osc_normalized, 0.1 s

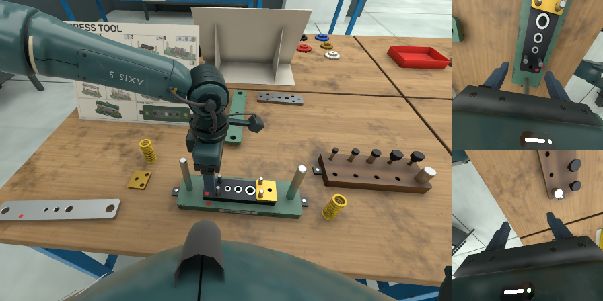R 270 -500 1042, 0 -1 -100, 95 -32 0, 76. L 395 -3 941, 0 0 -100, -98 19 -1, 76. Base. Head -5 48. Camera 108 -7 1327, 67 -6 -74, -9 -100 0

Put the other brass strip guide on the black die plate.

[0.000, 0.000, 0.000, 0.000, 0.000, 0.000, -0.39, 0.039, 0.149, -0.013, 0.000, 0.000, 0.000, -0.37, 0.000, 0.000, 0.000, 0.000, 0.000]
